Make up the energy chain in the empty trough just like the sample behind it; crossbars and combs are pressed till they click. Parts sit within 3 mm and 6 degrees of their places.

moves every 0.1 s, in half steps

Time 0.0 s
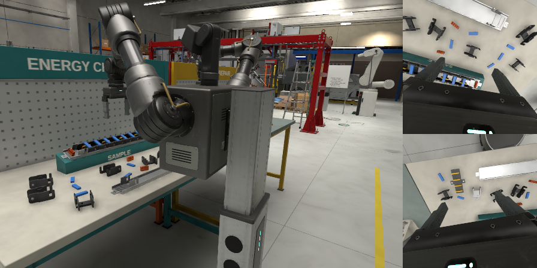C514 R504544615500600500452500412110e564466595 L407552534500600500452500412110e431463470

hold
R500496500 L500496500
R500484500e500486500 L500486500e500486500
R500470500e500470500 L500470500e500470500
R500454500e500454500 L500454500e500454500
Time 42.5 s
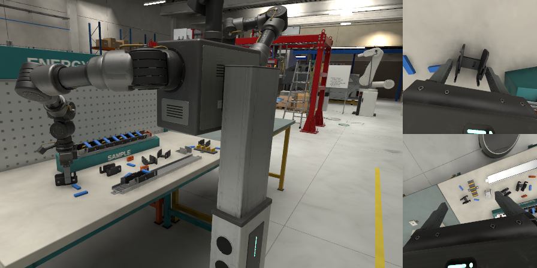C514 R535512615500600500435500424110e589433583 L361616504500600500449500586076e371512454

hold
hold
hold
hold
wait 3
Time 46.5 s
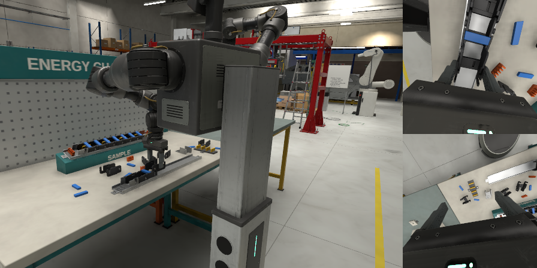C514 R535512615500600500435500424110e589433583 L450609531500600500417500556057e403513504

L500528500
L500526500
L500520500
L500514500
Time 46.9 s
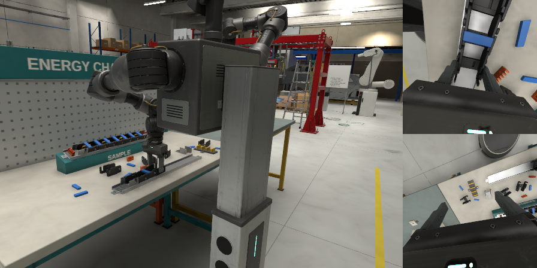C514 R535512615500600500435500424110e589433583 L450614531500600500417500556057e404517504

L500508500
L500506500
hold
hold
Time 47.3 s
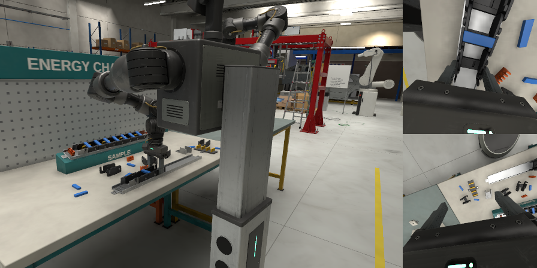C514 R535512615500600500435500424110e589433583 L450615531500600500417500556057e404518504

L498500499500500500510
hold
hold
hold
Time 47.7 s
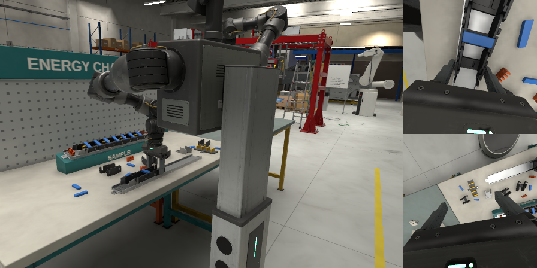C514 R535512615500600500435500424110e589433583 L450615531500600500417500556067e404518503

hold
hold
L500478500
L496456500
L467444503e471450486
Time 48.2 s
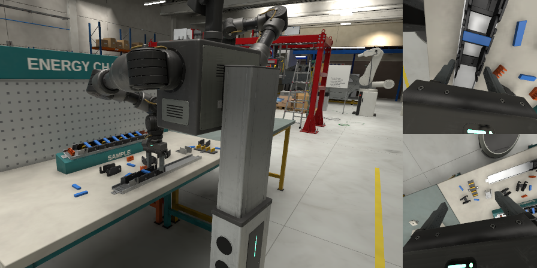C514 R535512615500600500435500424110e589433583 L450610531500600500417500556067e404515503

L435452502500502500509e454448471
L401468504e442454457
L386486504
L377496508
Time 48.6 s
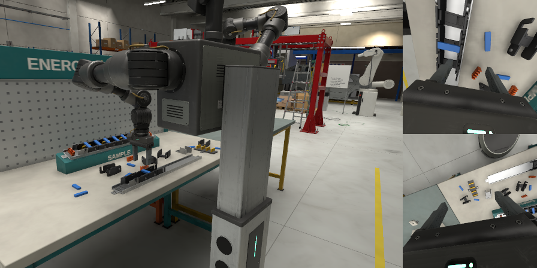C514 R535512615500600500435500424110e589433583 L434605532500600500418500557076e394507496

L378500506
L380500507
L385500506
L395504505
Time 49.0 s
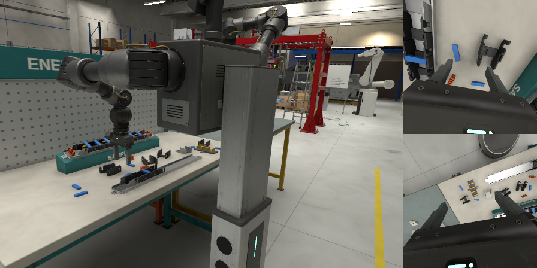C514 R535512615500600500435500424110e589433583 L409605533500600500418500557076e386505487

L412508504500502500500
L437514503
L458516502
L480512502e500504500
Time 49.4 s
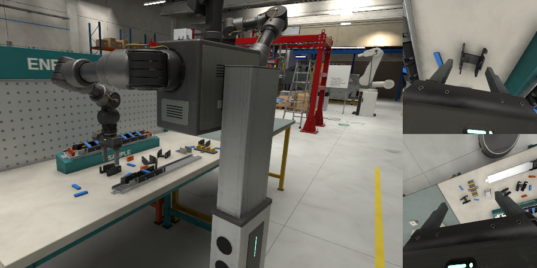C514 R535512615500600500435500424110e589433583 L398607533501600500418501558076e383506483

Le500500500
L498500499
hold
hold
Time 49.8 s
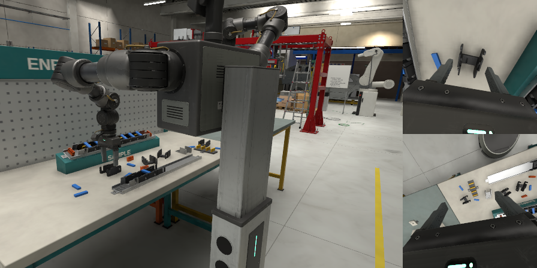C514 R535512615500600500435500424110e589434582 L397607533500600500418500558076e383506483

hold
L502516501
L502530501
L502538501
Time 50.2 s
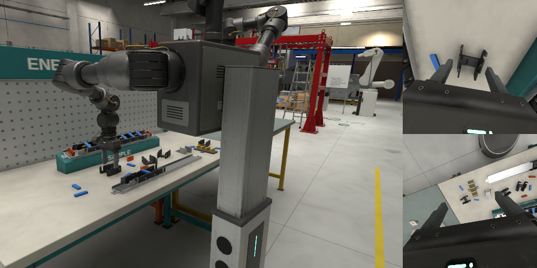C514 R535512615500600500435500424110e589434582 L397611533500600500418500558076e384508483

L499532502
L500524500
L498514499
L501506498
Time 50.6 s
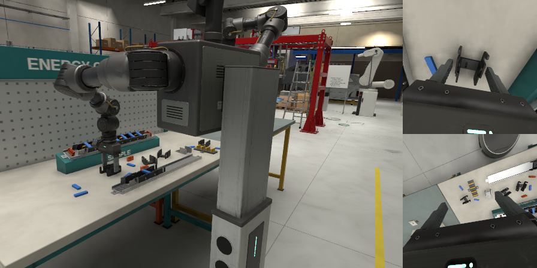C514 R535512615500600500435500424110e589434582 L397615533500600500418500558076e385512484

hold
hold
L500500500500500500472
hold
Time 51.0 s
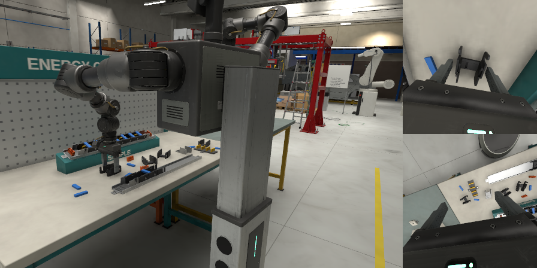C514 R535512615500600500435500424110e589434582 L397615533500600500418500558069e385512484

hold
hold
hold
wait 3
L498478499500504500500e496478495
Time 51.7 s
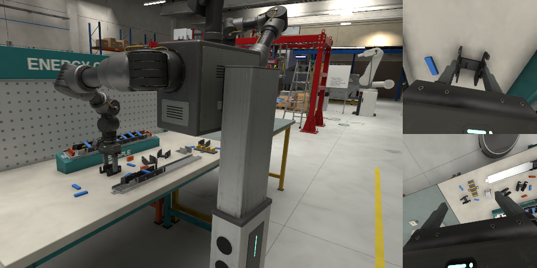C514 R535512615500600500435500424110e589434582 L397615533500600500418500558057e385512484

L501456498500510500500e493462496
L511438502500532500500e496446502
L524440503500556500500e502444508
L538448507500572500500e510446518
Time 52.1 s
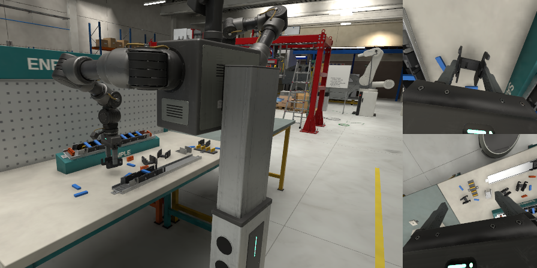C514 R535512615500600500435500424110e589433583 L400605533500600500435500576057e384503484

L548462507500576500500e515456521
L557478507500578500500e521468527
L557484507500578500500
L555492506500578500500
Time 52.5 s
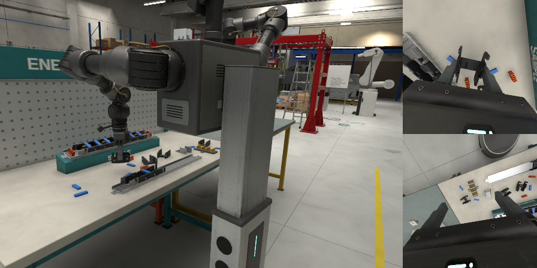C514 R535512615500600500435500424110e589433582 L410600535500600500482500598057e387496489

L553496505500576500500
L552498507500576500500
L554500508500578500500e530482531
L554500508500578500500e532482532
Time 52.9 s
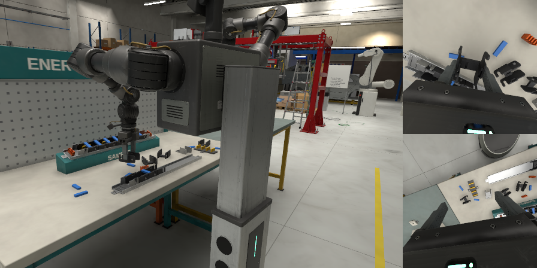C514 R535512615500600500435500424110e589434582 L419600536500600500526500597057e393493495

L552500507500578500500e535482534
L551496506500576500500
L552500504500578500500
L551500506500576500500
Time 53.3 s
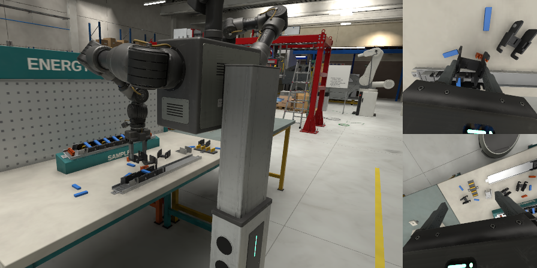C514 R535512615500600500435500424110e590433583 L430600538500600500575500566057e399490501

L552500507500578500500e533498526
L552500507500578500500e528504523
L553500505500578500500e525514520
L555498506500576500500e525512520
